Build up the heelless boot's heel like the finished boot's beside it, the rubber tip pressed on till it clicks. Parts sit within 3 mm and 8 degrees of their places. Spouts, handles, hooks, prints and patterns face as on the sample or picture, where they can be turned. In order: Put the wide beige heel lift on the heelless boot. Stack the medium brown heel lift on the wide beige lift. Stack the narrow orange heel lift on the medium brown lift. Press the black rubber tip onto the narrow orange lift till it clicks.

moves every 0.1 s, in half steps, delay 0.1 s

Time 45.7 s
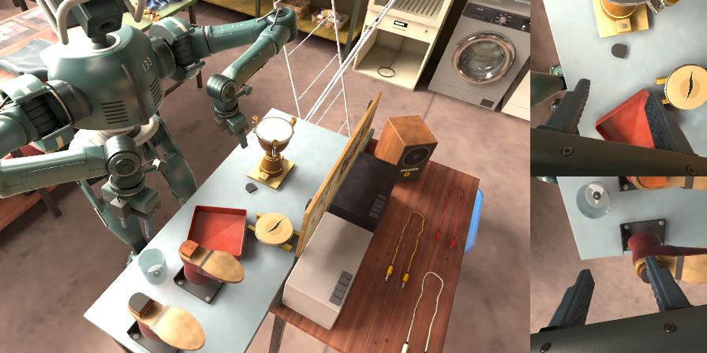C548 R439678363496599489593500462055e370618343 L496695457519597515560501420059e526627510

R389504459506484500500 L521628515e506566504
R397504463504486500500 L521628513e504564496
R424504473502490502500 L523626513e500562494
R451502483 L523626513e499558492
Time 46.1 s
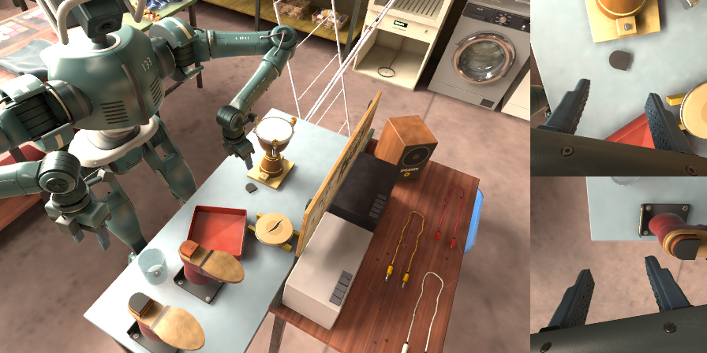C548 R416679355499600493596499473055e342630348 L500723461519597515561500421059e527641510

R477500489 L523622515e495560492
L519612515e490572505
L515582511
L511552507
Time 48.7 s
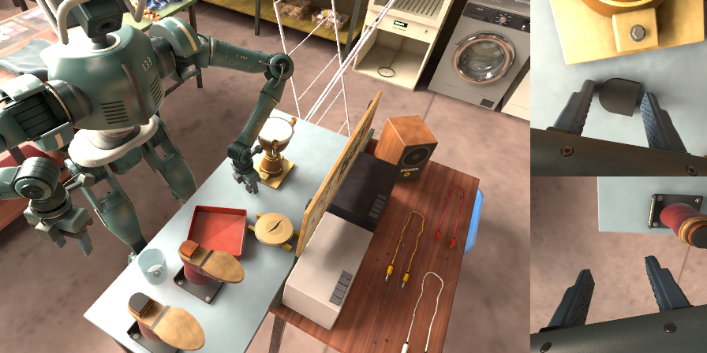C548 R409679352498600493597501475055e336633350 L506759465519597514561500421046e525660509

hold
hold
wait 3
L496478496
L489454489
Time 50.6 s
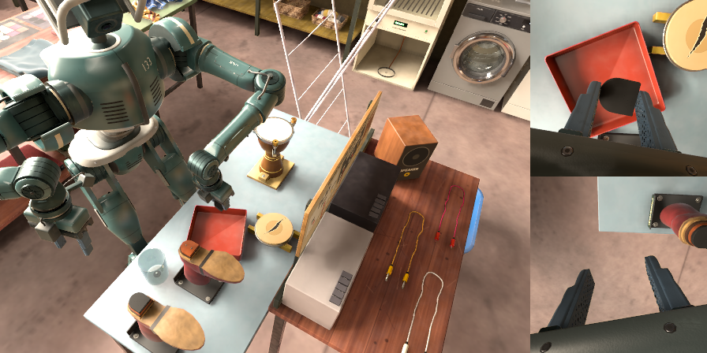C548 R409679352498600493597501475055e336633350 L483717412515597519580500439038e515648462

L456452387500484500500
L461456396500486500500
L471468422498492498500
L481480451
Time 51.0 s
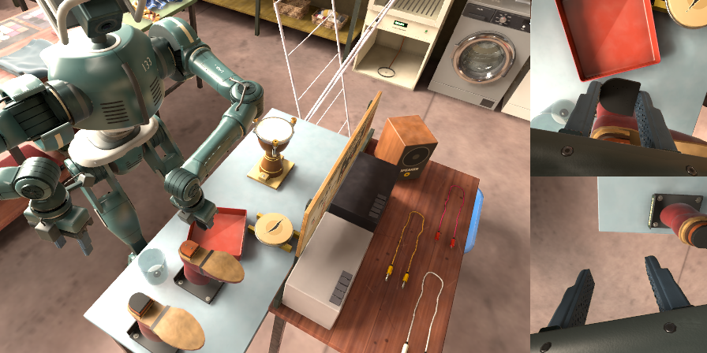C548 R409679352498600493597501475055e336633350 L473707388512597521586501449038e499645443

L494492476
hold
hold
hold
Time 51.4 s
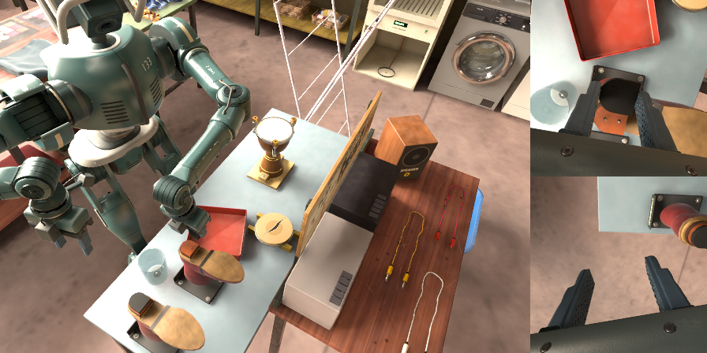C548 R409679352498600493597501475055e336633350 L471704382512597520587499450038e493644439

hold
L495500492
L489502481
L480504465
L477506457
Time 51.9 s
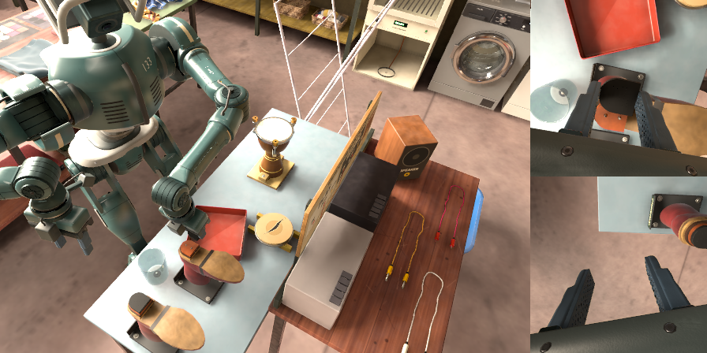C548 R409679352498600493597501475055e336633350 L470704380512597520587499450038e491644437

L484508467
L491508483
L498508494
L498506498
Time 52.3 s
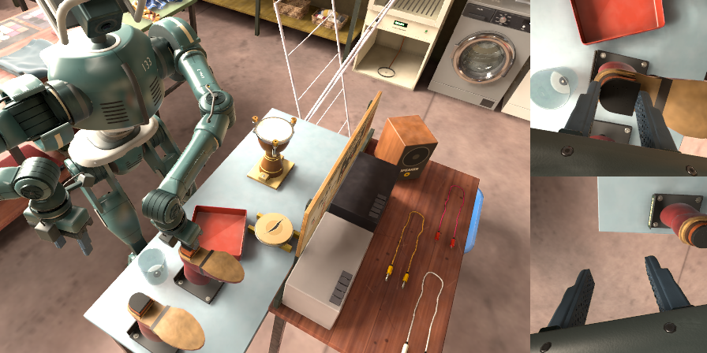C548 R409679352498600493597501475055e336633350 L467706373513597521587499450038e483645433

L500504500
hold
L502500500500498500500
hold
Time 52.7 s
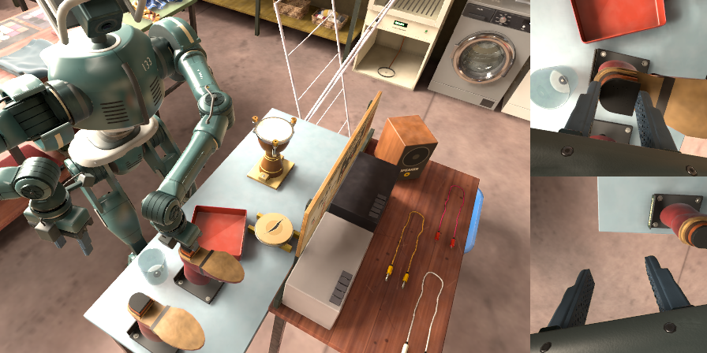C548 R409679352498600493597501475055e336633350 L466707373513597520587499450038e482646433

hold
hold
L498502500
L498504500
L498508500
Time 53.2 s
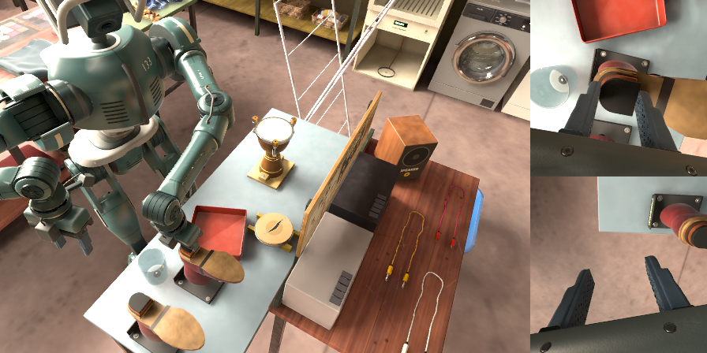C548 R409679352498600493597501475055e336633350 L466707373512597520587499451038e482646432

L500510500
L500512500
L500512500
L500512500
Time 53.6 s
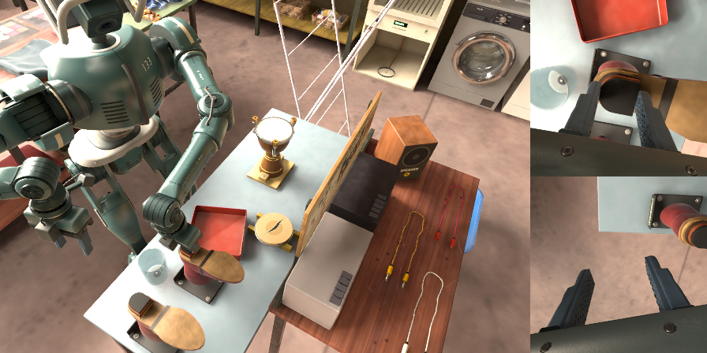C548 R409679352498600493597501475055e336633350 L466709373512597521587499451038e482647432

L500500500
hold
hold
hold
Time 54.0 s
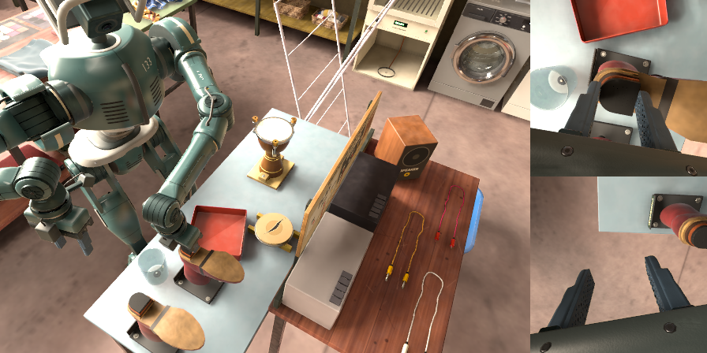C548 R409679352498600493597501475055e336633350 L466709373512597520587499451038e482647432

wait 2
L500506500
L500512500
L500518500
L500522500
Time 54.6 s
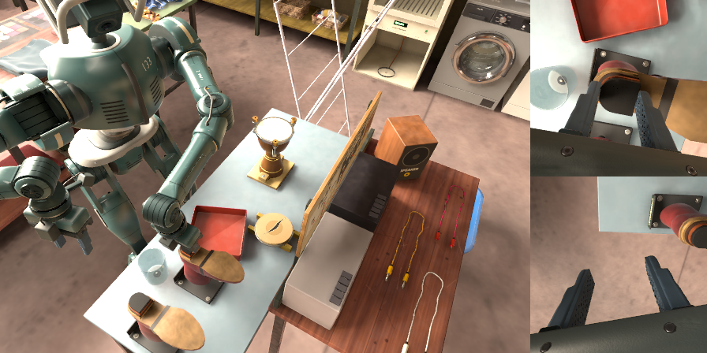C548 R409679352498600493597500475055e336633350 L466709373513597520587499451038e482647432

L500522500
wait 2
L500518500
L500516500
L500510500
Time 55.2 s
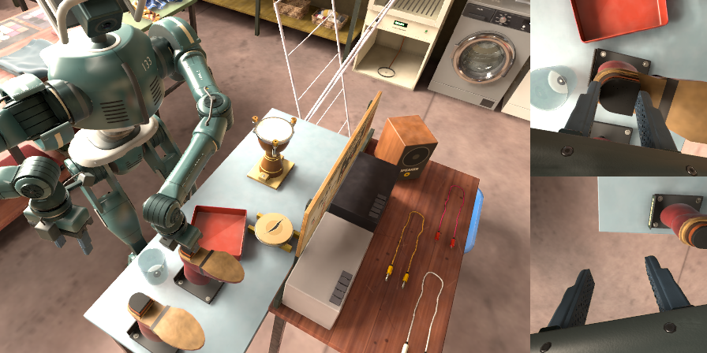C548 R409679352498600493597501475055e336633350 L466709373512597520587499451038e482647432

L500506500
L500502500
L500498500
hold
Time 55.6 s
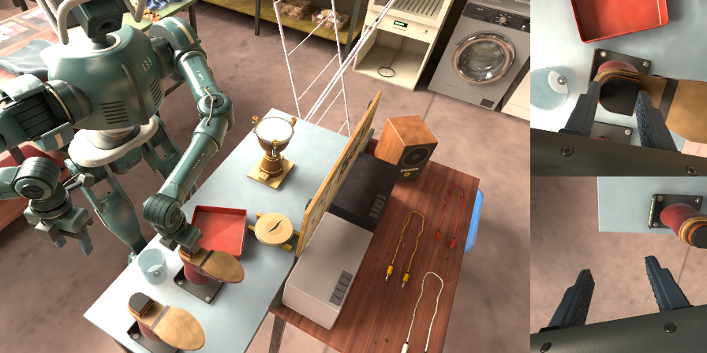C548 R409679352498600493597501475055e336633350 L466709373512597520587499451038e482647432

hold
L500498500500500500522
L500496500500500500540
L500482500500500500540
L498468502500500500533
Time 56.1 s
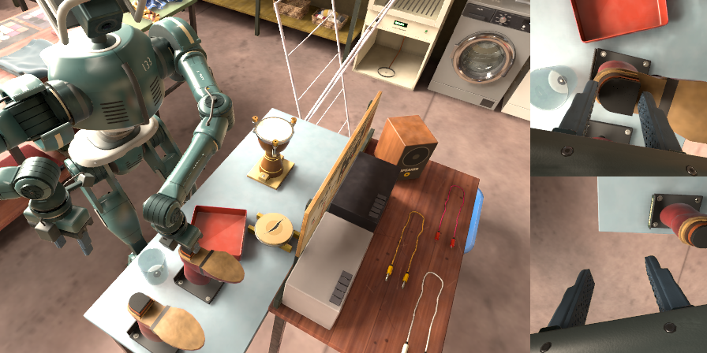C548 R409679352498600493597501475055e336633350 L466709373512597520587499451048e482647432

L495446514
L490430531
L487432549
L482448561e546464527
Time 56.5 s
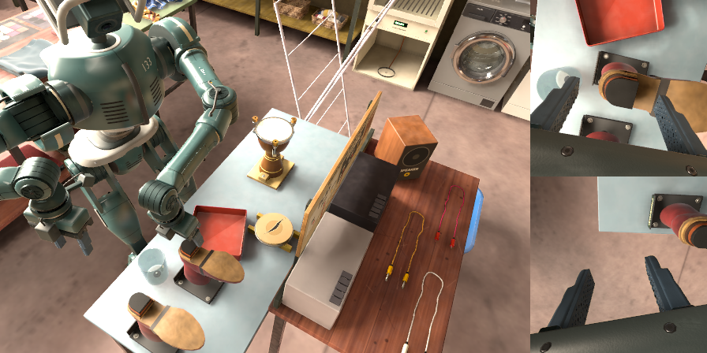C548 R409679352498600493597501475055e336633350 L465698376512597520587499451081e486641434

L485470553e534466522
L488484535e519474515
L495494516
L498498506
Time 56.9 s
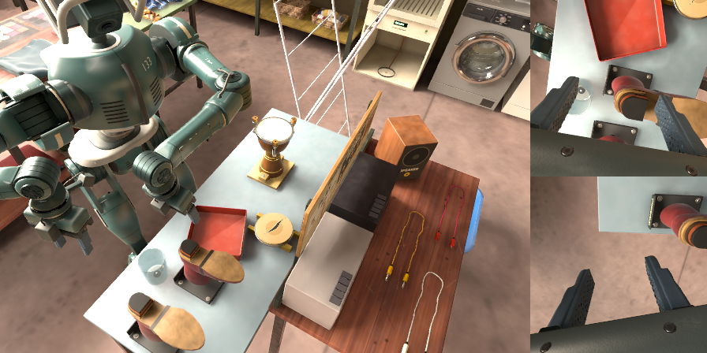C548 R409679352498600493597501475055e336633350 L462690386513597520587499451081e494634439

hold
hold
hold
hold
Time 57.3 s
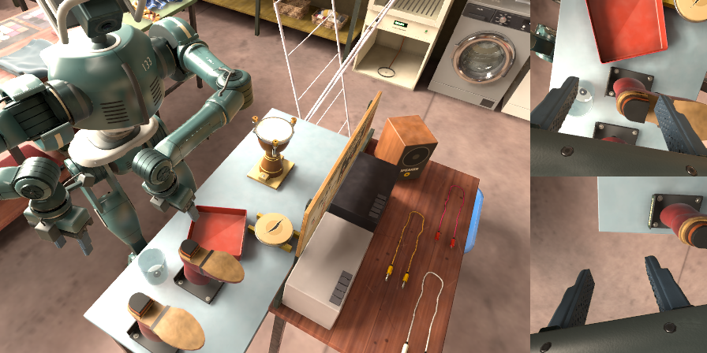C548 R409679352498600493597501475055e336633350 L462690387512597520587499451081e494634440

hold
hold
hold
hold
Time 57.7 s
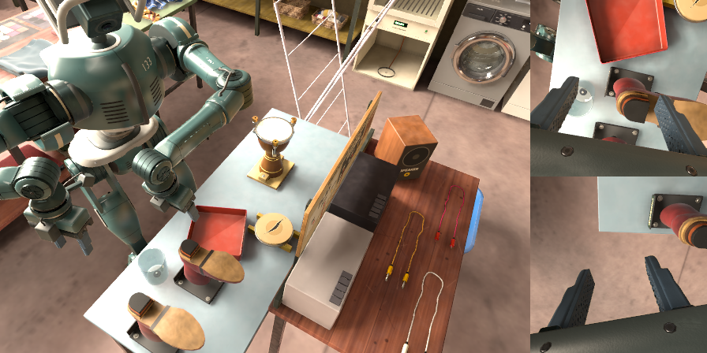C548 R409679352498600493597501475055e336633350 L462690387512597520587499451081e494634440

done
